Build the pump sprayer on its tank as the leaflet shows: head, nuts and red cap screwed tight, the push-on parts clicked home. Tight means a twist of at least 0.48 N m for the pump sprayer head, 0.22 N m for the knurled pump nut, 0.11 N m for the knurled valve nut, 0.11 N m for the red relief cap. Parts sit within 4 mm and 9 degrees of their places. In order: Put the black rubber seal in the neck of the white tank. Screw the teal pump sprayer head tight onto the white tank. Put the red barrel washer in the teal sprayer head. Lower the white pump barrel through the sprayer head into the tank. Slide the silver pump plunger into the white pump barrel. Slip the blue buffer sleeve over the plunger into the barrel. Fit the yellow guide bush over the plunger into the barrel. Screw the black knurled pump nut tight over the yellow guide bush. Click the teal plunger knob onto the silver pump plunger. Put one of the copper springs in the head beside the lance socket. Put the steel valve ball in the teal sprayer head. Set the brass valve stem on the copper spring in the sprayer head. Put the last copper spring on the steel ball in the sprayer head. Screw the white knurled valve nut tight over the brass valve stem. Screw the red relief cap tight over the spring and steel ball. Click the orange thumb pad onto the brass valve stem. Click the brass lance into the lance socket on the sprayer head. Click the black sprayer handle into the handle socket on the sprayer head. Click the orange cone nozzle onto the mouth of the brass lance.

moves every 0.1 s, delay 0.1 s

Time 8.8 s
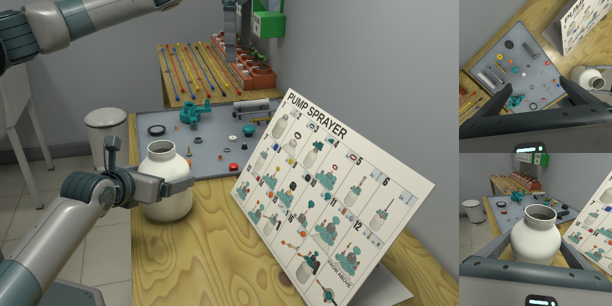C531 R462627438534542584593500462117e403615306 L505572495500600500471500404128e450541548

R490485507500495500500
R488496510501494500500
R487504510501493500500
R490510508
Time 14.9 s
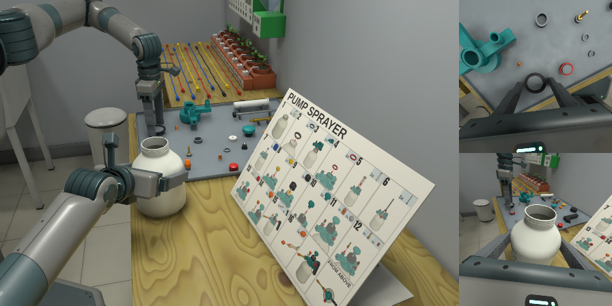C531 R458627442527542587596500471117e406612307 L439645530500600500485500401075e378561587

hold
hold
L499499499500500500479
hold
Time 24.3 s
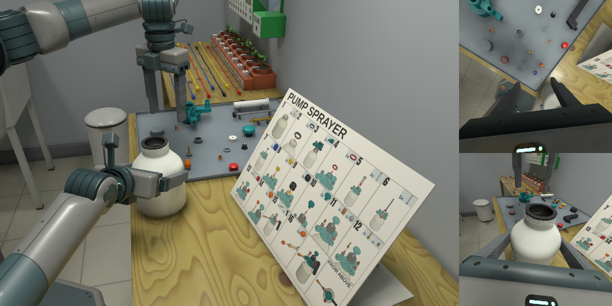C531 R458627442527542587596500471117e405612307 L459608478500600500583500445081e439548560

L503520577
L503520577501499500504
L503521577
L504521578501498500500
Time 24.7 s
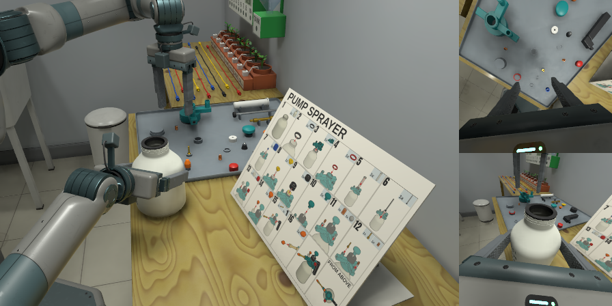C531 R458627442527542587596500470117e405612307 L461614501500600499584500446085e419555575

L503521577
Re501500502 L503520577501499499504e447512517
L503521575501499499500
L503522572
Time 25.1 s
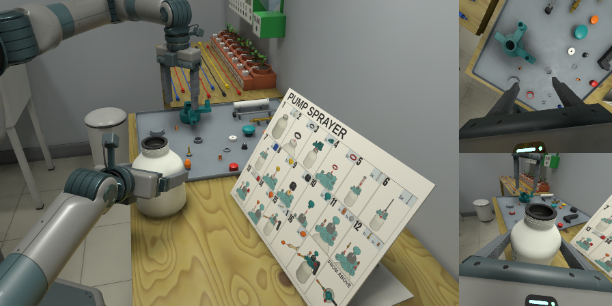C531 R458627442527542587596500470117e405612307 L462621525499600500585500447089e400558583

L503525568
L502526561501499500500
L502526546
L501524530
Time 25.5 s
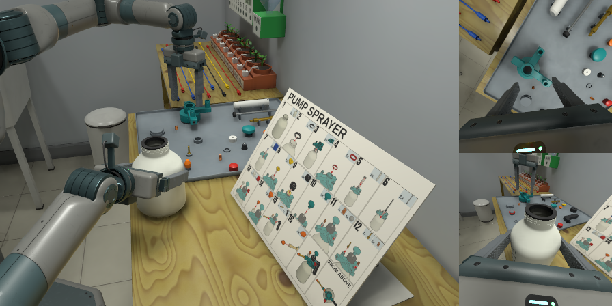C531 R458627442527542587596500470117e405612307 L464629546500600499585500447089e388561586

L500517515
hold
hold
hold
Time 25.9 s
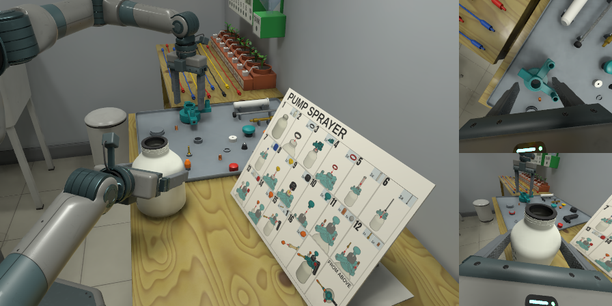C531 R458627442527542587596500470117e405612307 L464635554499600500585500448089e386561586

hold
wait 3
L499505499
L499511499
L499517498
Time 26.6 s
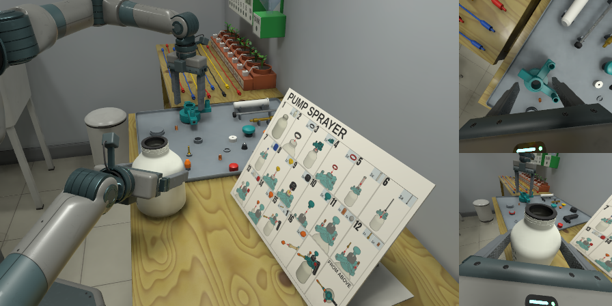C531 R458627442527542587596500470117e405612307 L464635554500600500585500448089e386561586

L500519498e504503499
L500519499
L500516499500500499500
L499511500
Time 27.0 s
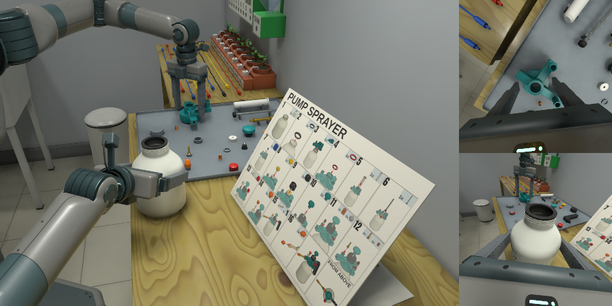C531 R458627442527542587596500470117e405612307 L464641554499600500585501448089e387561586

hold
L499502499
hold
hold
